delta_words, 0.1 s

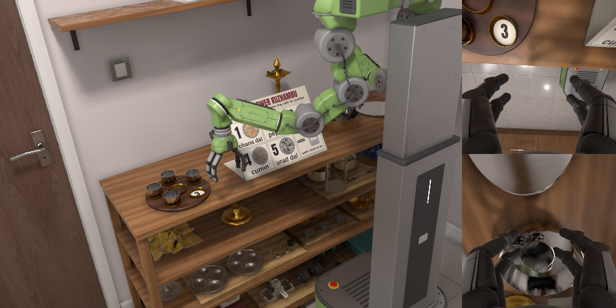R 522 800 2035, 0 100 0, 39 0 -92, 66, tips 18 -41 147, 18 41 146, -18 30 147, -18 -38 147. L -86 762 1386, 0 100 -1, 85 0 53, 99, tips 18 58 147, 18 -58 147, -18 -58 146, -18 58 146. Base. Camera 883, -4 45 89, 100 9 0

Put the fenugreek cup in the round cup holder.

R left 9 up 30 near 25 ccw 6 close 1t500500500i500500500m500488497r500511499 L right 0 tipaway 0 open 1t500500500i500500500m500500500r500500500 B500500500
